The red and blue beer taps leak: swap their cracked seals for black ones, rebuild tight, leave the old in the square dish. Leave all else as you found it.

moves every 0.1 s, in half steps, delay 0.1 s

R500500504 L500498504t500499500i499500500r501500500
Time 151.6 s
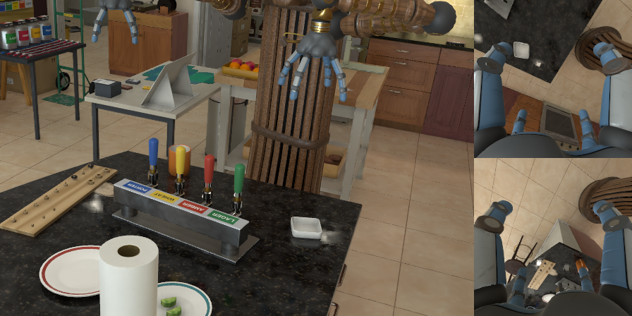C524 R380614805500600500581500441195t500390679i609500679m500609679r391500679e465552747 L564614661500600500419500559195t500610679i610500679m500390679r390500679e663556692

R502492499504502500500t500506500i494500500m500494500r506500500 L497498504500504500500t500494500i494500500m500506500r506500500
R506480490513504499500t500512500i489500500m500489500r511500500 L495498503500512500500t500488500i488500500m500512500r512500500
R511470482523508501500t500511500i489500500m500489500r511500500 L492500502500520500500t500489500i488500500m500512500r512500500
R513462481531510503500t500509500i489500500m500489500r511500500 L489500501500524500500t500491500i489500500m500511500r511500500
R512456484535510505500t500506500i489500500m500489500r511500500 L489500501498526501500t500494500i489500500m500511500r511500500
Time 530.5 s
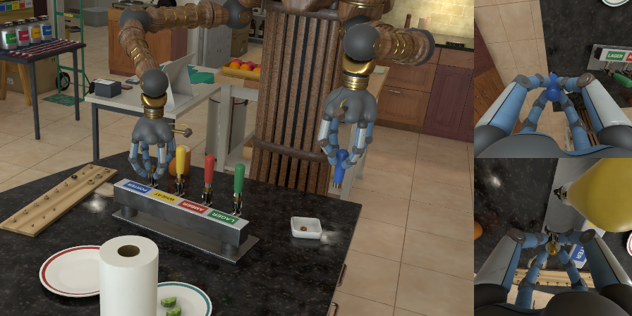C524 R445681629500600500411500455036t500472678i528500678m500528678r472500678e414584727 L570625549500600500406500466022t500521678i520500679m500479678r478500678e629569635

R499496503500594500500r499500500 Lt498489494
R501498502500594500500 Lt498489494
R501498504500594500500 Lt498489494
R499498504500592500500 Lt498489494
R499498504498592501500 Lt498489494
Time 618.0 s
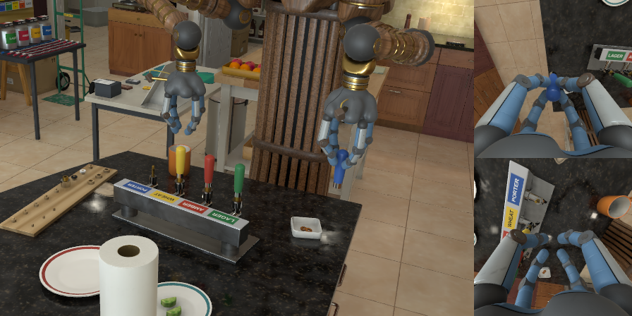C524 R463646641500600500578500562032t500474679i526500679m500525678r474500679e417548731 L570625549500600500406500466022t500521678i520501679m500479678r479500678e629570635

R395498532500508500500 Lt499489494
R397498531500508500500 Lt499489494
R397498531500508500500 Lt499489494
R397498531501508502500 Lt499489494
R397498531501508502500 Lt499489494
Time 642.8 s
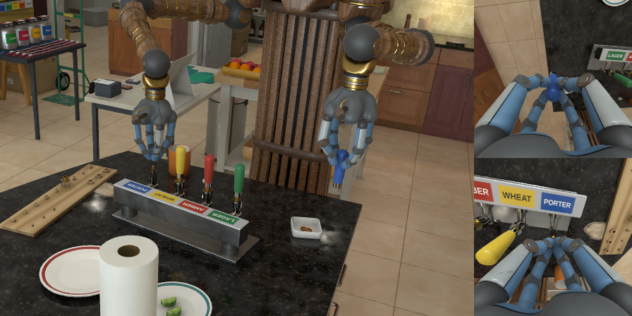C524 R445666629500600500458500591003t500490681i512501681m500512681r487500681e415569727 L570625549500600500406500466022t500521678i520500679m500479679r478500678e629569635

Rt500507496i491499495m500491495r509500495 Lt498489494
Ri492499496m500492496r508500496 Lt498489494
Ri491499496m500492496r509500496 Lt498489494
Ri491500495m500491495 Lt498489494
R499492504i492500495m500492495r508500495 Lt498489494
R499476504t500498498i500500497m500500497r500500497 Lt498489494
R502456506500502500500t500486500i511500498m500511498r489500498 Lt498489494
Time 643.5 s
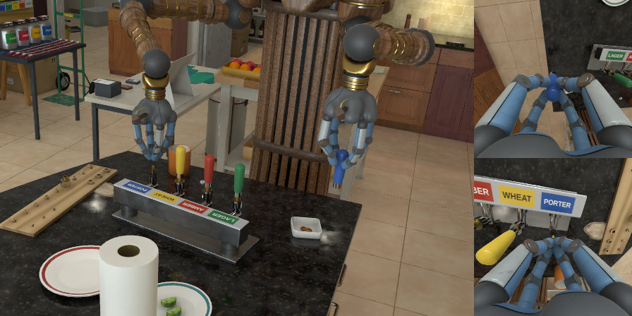C524 R445666629500600500458500591001t500490681i511501681m500511681r488500681e415569727 L570625549500600500406500466022t500521678i520500679m500479679r478500678e629569635

R506436513500512500500t500488497i517500499m500516499r484500499 Lt498489494r517501491
R513432521499518498500t500485499m500515500 Lt498489494
R522448537499516498500 Lt498489494
R532472553500512500500r496500500 Lt498489494
R541500569502508499500t500499501i501499500m500501500r499500500 Lt498489494
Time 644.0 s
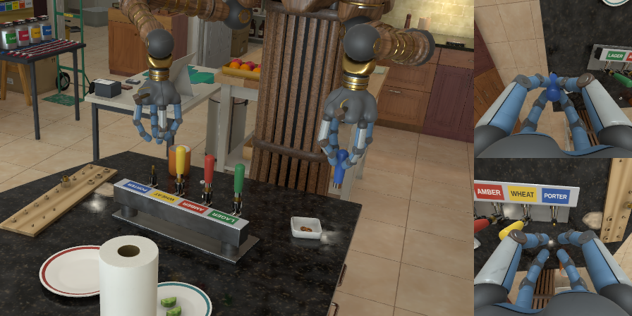C524 R448651634500600499467501595034t500473678i527501679m500527679r473500679e413560732 L570625549500600500406500466022t500521678i520500679m500479679r478500678e629569635

R549524579502504499500 Lt498489494
R552538582 Lt498489494
R552544584500502500500 Lt498489494r517500491
R552544584 Lt498489494
R552544584501502497500 Lt498489494
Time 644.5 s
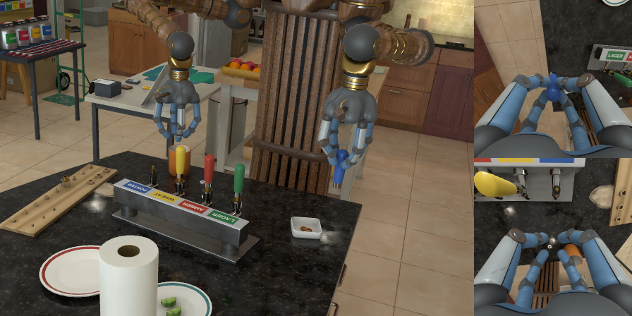C524 R462658654499600499472500596036t500472679i528500679m500528679r472500679e408557740 L570625549500600500406500466022t500521678i520500679m500479679r478500678e629570635

R554546583501502497500 Lt498489494
R551544580502504499500 Lt498489494
R547540575502504499500 Lt498489494
R542536566502506499500 Lt498489494
R531528551499512498500 Lt498489494
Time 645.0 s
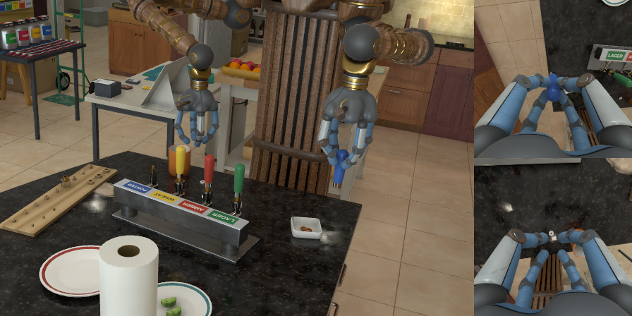C524 R476670676499600500474500597036t500472679i528500679m500528679r472500679e406559743 L570625549500600500406500466022t500521678i520500679m500479679r478500678e629570635

R522518535499514498500 Lt498489494
R511508520 Lt498489494
R502500508502502499500 Lt498489494
Lt498489494
Lt498489494
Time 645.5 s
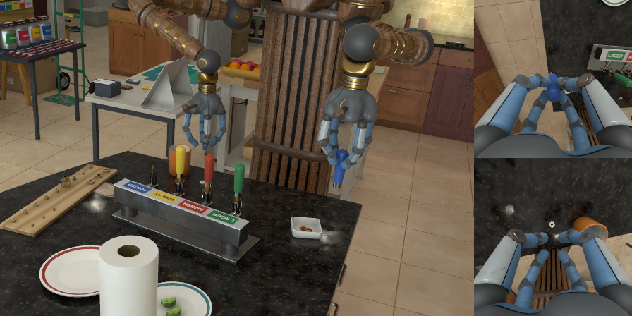C524 R481675684500600500482500598036t500472679i528500679m500528679r472500679e405562743 L570625549500600500406500466022t500521678i520500679m500479679r478500678e629570635

Lt498489494
Lt498489494
R499500503 Lt498489494
R497500503 Lt498489494
Lt498489494
Lt498489494
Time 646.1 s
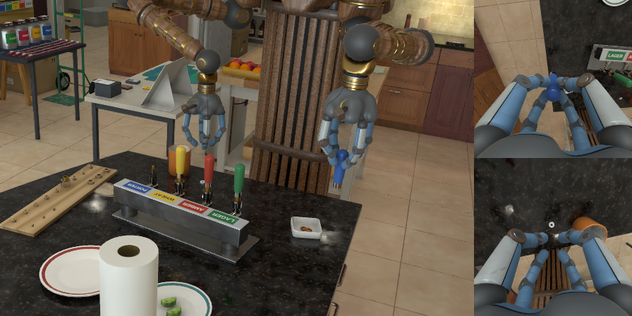C524 R480675684500600500482500598036t500472679i528500679m500528679r472500679e405562743 L570625549500600500406500466022t500521678i520500679m500479679r478500678e629570635

Lt498489494
Lt498489494
Rt500493502i509500503m500506502r490500503 Lt498489494
Rt500471507i532500508m500529507r468500508 Lt498489494
Rt500449506i575500502m500558506r425500502 Lt498489494
Rt500433499i595500485m500570499r405500485 Lt498489494
Rt500449494i585500471m500555493r415500471 Lt498489494
Rt500469493 Lt498489494
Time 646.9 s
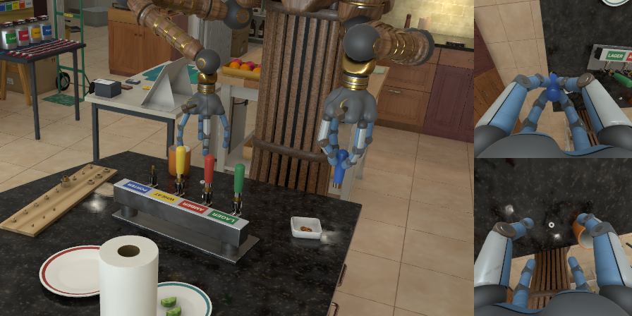C524 R480675684500600500482500598138t500422686i595500685m500579686r405500685e405562743 L570625549500600500406500466022t500521678i520500679m500479679r478500678e629570635

Rt500486496 Lt498489494
Ri505500495r493500494 Lt498489494
Ri504500496 Lt498489494
Rt500503500i503500497m500499500 Lt498489494
R501502504t500510500m500494500 Lt498489494
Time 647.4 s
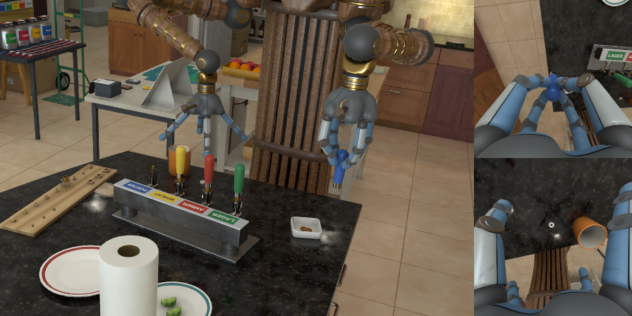C524 R480675684500600500482500598195t500388679i641500662m500609679r355500658e405562743 L570625549500600500406500466022t500521678i520500679m500479679r478500678e629570635

R501504504t500513500m500488500 Lt498489494
R499508504t500511499m500489499 Lt498489494
R499510503t500508499m500490499 Lt498489494
R501510502498502501500t500506500m500489500 Lt498489494
R501512502t500505500m500488500 Lt498489494
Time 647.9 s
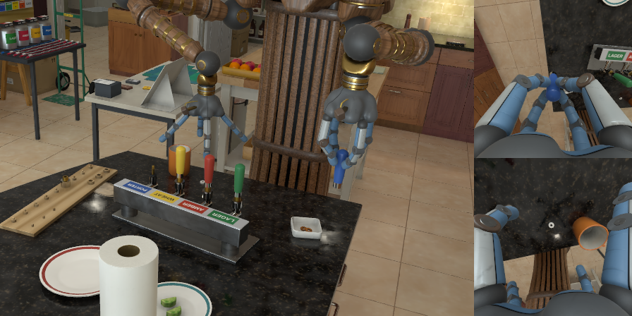C524 R480677684500600500482500598172t500404679i642500661m500595679r354500658e405563743 L570625549500600500406500466022t500521678i520500679m500479679r478500678e629570635

R501514504t500506500m500487500 Lt498489494
R499516504t500507500m500488500 Lt498489494
R499518503500500500500t500508500m500488500 Lt498489494
R501518502t500508500m500488500 Lt498489494
R501520502t500508500m500488500 Lt498489494
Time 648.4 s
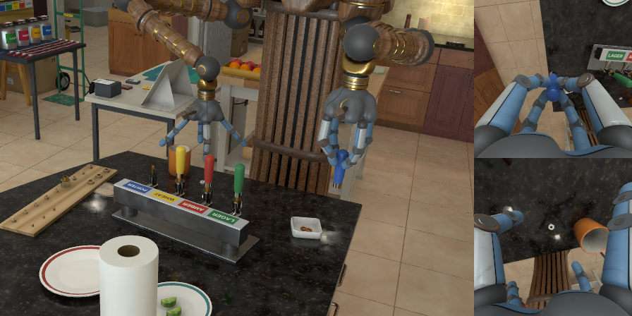C524 R480681684500600500483500599143t500414679i642500661m500577679r354500658e405566741 L570625549500600500406500466022t500521678i520500679m500479679r478500678e629570635

R501522502t500508500m500488500 Lt498489494
R501524502t500509500m500488500 Lt498489494
R499524503t500509500m500488500 Lt498489494
R499526504t500509500m500488500 Lt498489494
R501526504t500512500m500488500 Lt498489494
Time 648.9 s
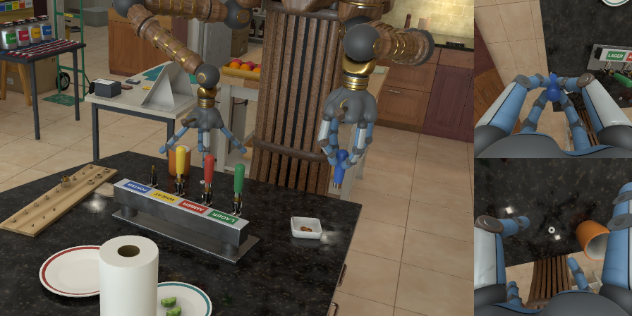C524 R481688684500600500483500599112t500428679i642500661m500559679r354500658e406571740 L570625549500600500406500466022t500521678i520500679m500479679r478500678e629570635

R501524502500502500500t500512500m500488497 Lt498489494
R501522502t500512500m500488493 Lt498489494
R499522503t500512500m500489490 Lt498489494
R499520503t500512500m500488487 Lt498489494
R501518502t500512495m500489491 Lt498489494
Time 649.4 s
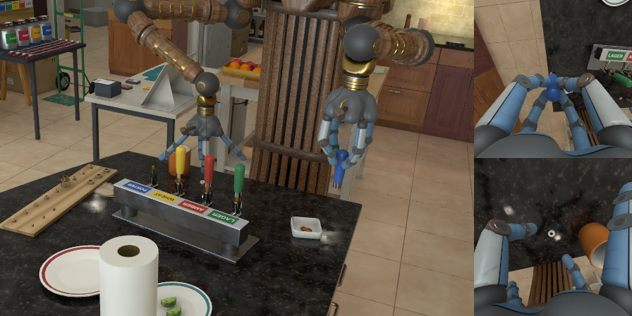C524 R481695684500600500484500599075t500446679i642500661m500540672r354500658e406576738 L570625549500600500406500466022t500521678i520500679m500479679r478500678e629570635

R501516504t500512490m500489495 Lt498489494
R501516504t500511487 Lt498489494
R501514502t500511489 Lt498489494
R501512502t500511493 Lt498489494
R499510503t500508497 Lt498489494
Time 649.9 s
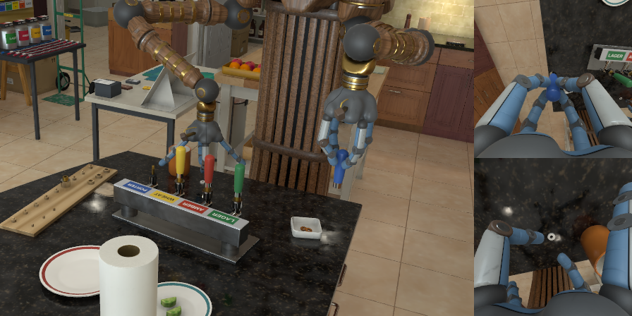C524 R481700684500600500484500599042t500465666i642500661m500526663r354500658e407579738 L570625549500600500406500466022t500521678i520500679m500479679r478500678e629570635

R499508503t500505499 Lt498489494
R499506503t500497503m500498499 Lt498489494
R501504504t500494502i502500498m500495497r502500501 Lt498489494
Rt500496500i504500496m500499500r500500499 Lt498489494
Rt500505498m500501501r499500499 Lt498489494
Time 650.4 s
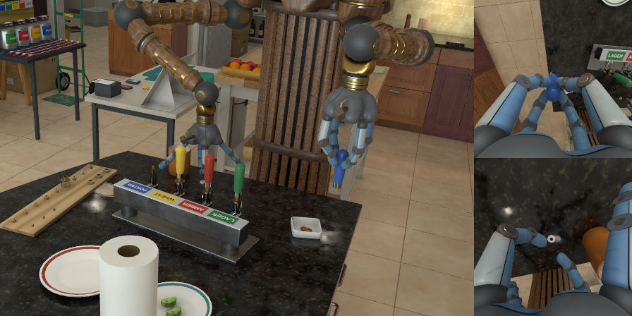C524 R481702684500600500484500599035t500469665i642500662m500524662r355500659e407581737 L570625549500600500406500466022t500521678i520500679m500479679r478500678e629570635

Rt500506497i505500496m500499500r499500499 Lt498489494
R499500503t500503499i505500495m500502500r499500499 Lt498489494
R501506504t500502500m500501500 Lt498489494
R506514506i505500496 Lt498489494
R509526508 Lt498489494
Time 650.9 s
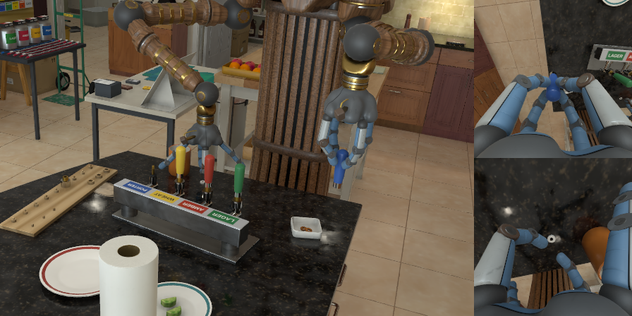C524 R481703684500600500484500599032t500473663i642500661m500525662r355500658e407581737 L570625549500600500406500466022t500521678i520500679m500479679r478500678e629570635

R506536506 Lt498489494
R501538504 Lt498489494
R499534503 Lt498489494
R501526502 Lt498489494
R501516502 Lt498489494
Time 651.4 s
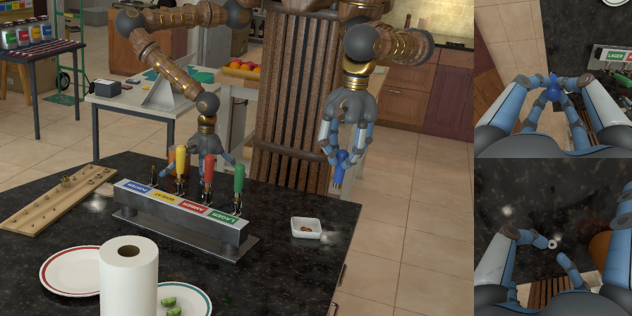C524 R482712685500600500484500599031t500475663i645500659m500525662r354500657e408588735 L570625549500600500406500466022t500521678i520500679m500479679r478500678e629570635

R499510503 Lt498489494
R499508504 Lt498489494
R501506504 Lt498489494
Lt498489494
Lt498489494
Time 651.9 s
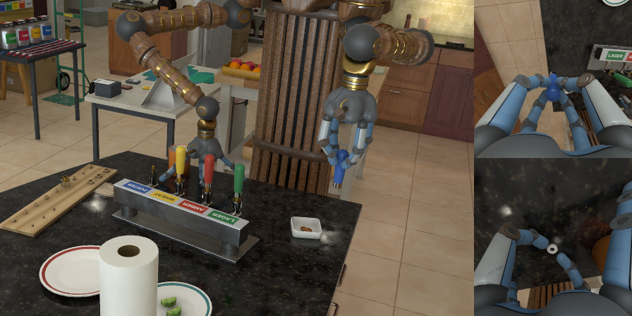C524 R482715685500600500484500599030t500475662i645500659m500525662r354500657e409591735 L570625549500600500406500466022t500521678i520500679m500479679r478500678e629570635

Lt498489494
Rt500500501i501500499m500500501 Lt498489494
Rt500504500m500496500 Lt498489494
Lt498489494
Rt500505500i502500498m500495500 Lt498489494
R499500503t500504500m500496500 Lt498489494
Rt500504501m500496501 Lt498489494
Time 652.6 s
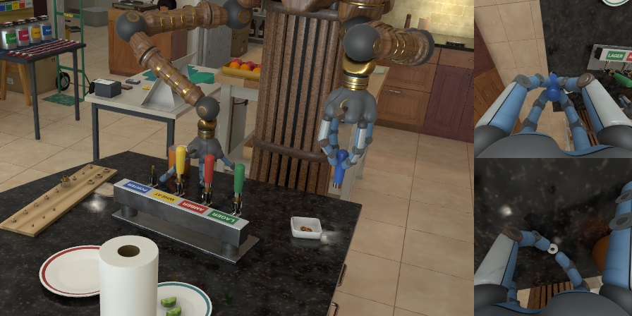C524 R482715685500600500484500599021t500480662i644500660m500520662r354500657e409591735 L570625549500600500406500466022t500521678i520500679m500479679r478500678e629570635

Rt500504501m500496501 Lt498489494
Rt500504500m500495500 Lt498489494
Rt500501499i502500498m500498498r501500501 Lt498489494
Rt500502497i498500501m500496496r504500504 Lt498489494
Ri495500504r507500506 Lt498489494r517499491
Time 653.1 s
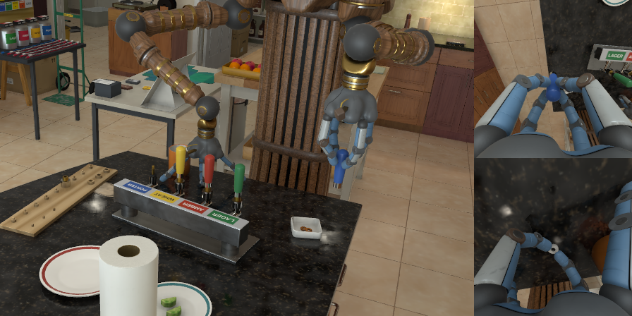C524 R482715685500600500484500599015t500483663i643500661m500518663r355500658e409591735 L570625549500600500406500466022t500521678i520500679m500479679r478500678e629570635

Rt500504498i494500505m500494497r508500506 Lt498489494
Ri495500504r508500506 Lt498489494
Rr508500506 Lt498489494
Lt498489494
Ri495500504r508500506 Lt498489494
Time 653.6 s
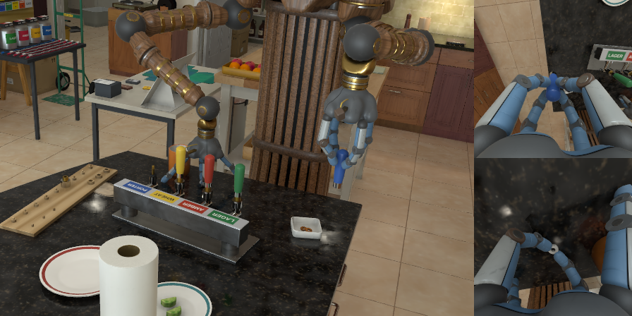C524 R482715685500600500484500599014t500483663i637500665m499517663r362500664e409591735 L570625549500600500406500466022t500521678i520500679m500479679r478500678e629570635

R499496503 Lt498489494
R499490503m501495497r508500505 Lt498489494r517500491
R499486503r508500505 Lt498489494
R499482503r508500505 Lt498489494
R501472504r508500505 Lt498489494
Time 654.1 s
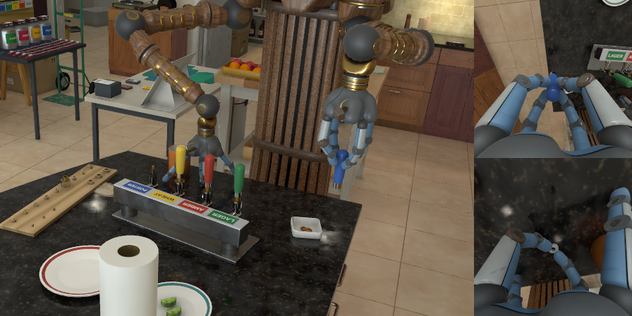C524 R482713685500600500484500599013t500484663i633500669m500516662r371500670e408589735 L570625549500600500406500466022t500521678i520500679m500479679r478500678e629570635

R501460504r508500504 Lt498489494
R501442502 Lt498489494
R501424502500502500500 Lt498489494
R499408503 Lt498489494
R499396503 Lt498489494
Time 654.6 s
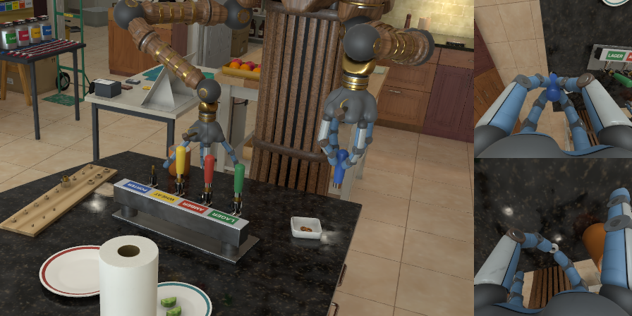C524 R482697685500600500485500599013t500484663i633500669m500516662r380500674e407580737 L570625549500600500406500466022t500521678i520500679m500479679r478500678e629570635

R501392502500492500500 Lt498489494
R501390502500480500500 Lt498489493
R497390499502474499500 Lt498489493
R494392494502474499500 Lt498489494
R486398482502472499500 Lt498489494i486501492
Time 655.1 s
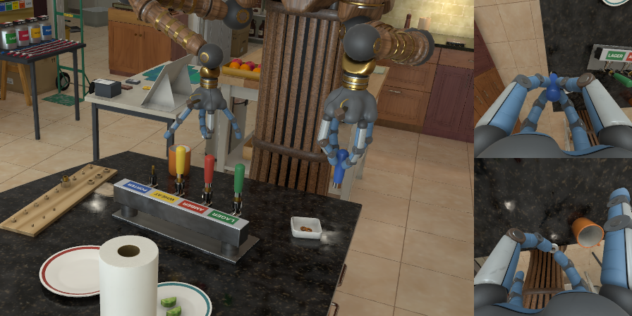C524 R482668684500600499471501596013t500484663i633500669m500516662r380500674e406559743 L570625549500600500406500466022t500521678i520501679m500479679r478500678e629570635

R474404464502472499500 Lt498489494
R462418447502474499500 Lt498489494
R453432433500474500500 Lt498489494r518500490
R446446425500474500500 Lt498489494
R443456420500474500500 Lt498489494
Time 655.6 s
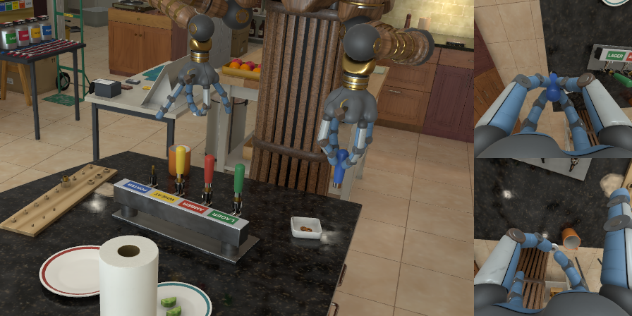C524 R473645670500600500447500585013t500484663i633500669m500516662r380500674e407547748 L570625549500600500406500466022t500521678i520501679m500479679r478500678e629570635

R442460418500482500500 Lt498489494m499517490
R443462420 Lt498489494r517500491
R443462420 Lt498489494
R445462419 Lt498489494m499517491
R446474423 Lt498489494
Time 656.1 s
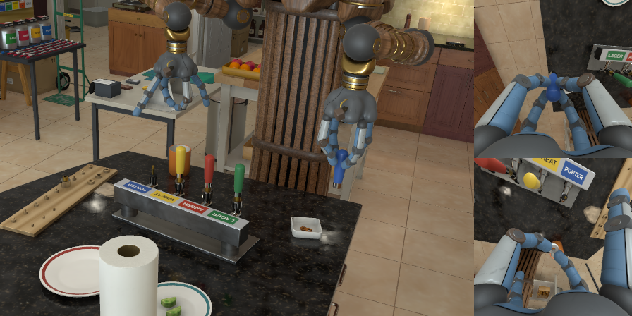C524 R457634647501600501438500579013t500484663i633500669m500516662r380500674e410549741 L570625549500600500406500466022t500521678i520501678m500479678r478500678e629570635

R449492428 Lt498489494
R458520442 Lt498489494
R468548458 Lt498489494
R480574477 Lt498489494
R491594490 Lt498489494
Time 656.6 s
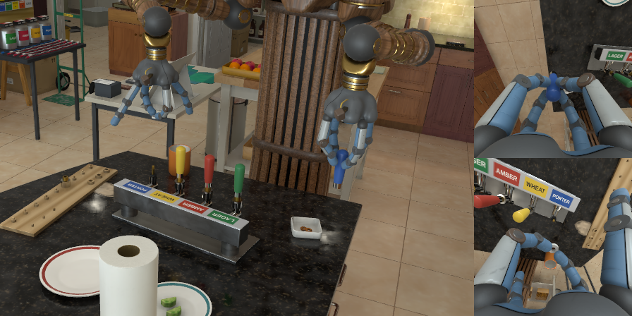C524 R445639630501600501438500579013t500484663i633500669m500516662r380500674e415555731 L570625549500600500406500466022t500521678i520501678m500479678r478500678e629570635

R496600499 Lt498489494
R499594504 Lt498489494
R501576504 Lt498489494
R501556504 Lt498489494
R499534504 Lt498489494
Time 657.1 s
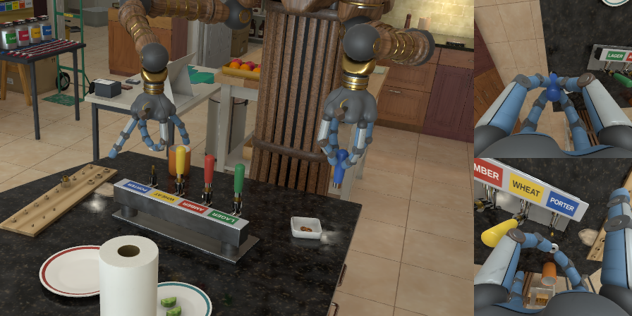C524 R444663629500600500439500579013t500484663i633500669m500516662r380500674e414568728 L570625549500600500406500466022t500521678i520501678m500479678r478500678e629569635

R501516504 Lt498489495
R501506504 Lt498489495
Lt498489494
Lt498488494
R499498503 Lt498488494
Lt498489494
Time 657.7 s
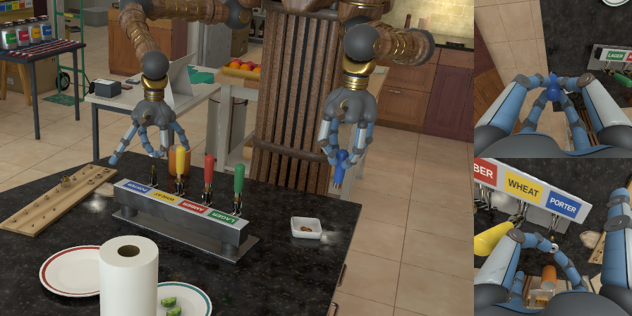C524 R445667629500600500439500579013t500484663i633500669m500516662r380500674e414571727 L570625549500600500406500466022t500521678i520501678m500479678r478500678e629569635

Lt498489494
Lt498488494
Lt498488494
Lt498488494
Lt498488494
Lt498488494
Lt498488494
Lt498488494
R501506504 Lt498488494
R506518504 Lt498488493i486500492
R506528504 Lt498488493
R501534504 Lt498488493
R499530503 Lt498489494
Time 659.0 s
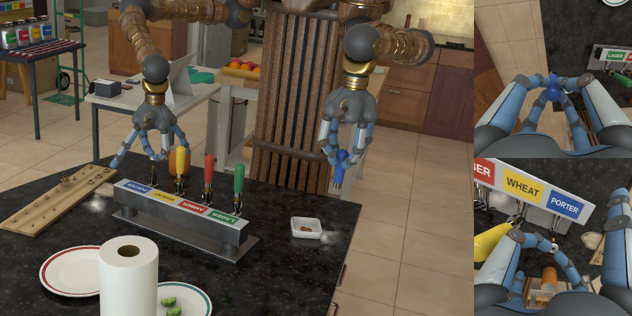C524 R445671629500600500439500579013t500484663i633500669m500516662r380500674e414573727 L570625549500600500406500466022t500521678i520500678m500479678r478500678e629569635

R499520503 Lt498489494
R499510503 Lt498489494
R499508504 Lt498489494
R499506504m502496498 Lt498489494
Lt498489494
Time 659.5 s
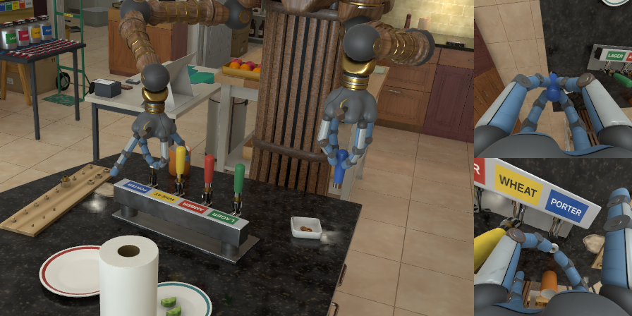C524 R445677629500600500439500579013t500484663i633500669m500516662r380500674e415576726 L570625549500600500406500466022t500521678i520501678m500479678r478500678e629569635

Lt498488494
Lt498488494
Rt500503498m500495497 Lt498489494
Lt498488494
R501504502 Lt498488494i486500493
R501512502 Lt498488494
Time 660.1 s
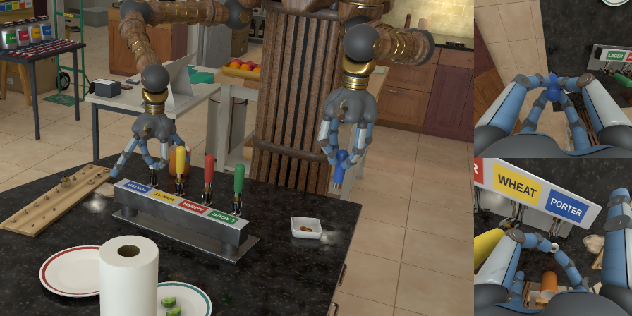C524 R445677629500600500439500579013t500484662i633500669m501517663r380500674e415577726 L570625549500600500406500466022t500521678i520501678m500479678r478500678e629569635

R499518504 Lt498488494
R499520504 Lt498488494r518500490
R499520504m499495497 Lt498488493
R499518503 Lt498488493
R499514503 Lt498488494
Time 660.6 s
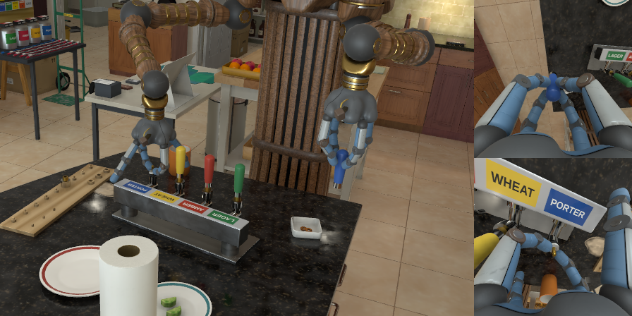C524 R445682629500600500439500579013t500484662i633500669m501517663r380500674e415579726 L570625549500600500406500466022t500521678i520500679m500479678r479500678e629569635

R499512504 Lt498489494m499517491
R499510504 Lt498489494
Lt498488494i486501493
Lt498488494
Lt498488494
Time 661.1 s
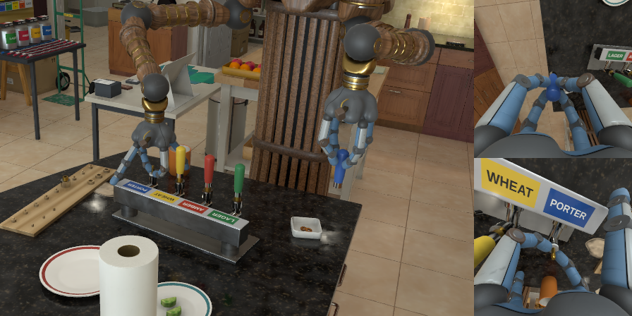C524 R445684629500600500439500579013t500484662i633500669m500517662r380500674e415581725 L570625549500600500406500466022t500521678i520501679m500479678r479500678e629570635

Lt498488493
Lt498488493
R499504504t500501499m500498499 Lt498488493
R499502504t500499500m500500501 Lt498489494
R501500504m500501500 Lt498489494
Rt500498500m500502500 Lt498488494
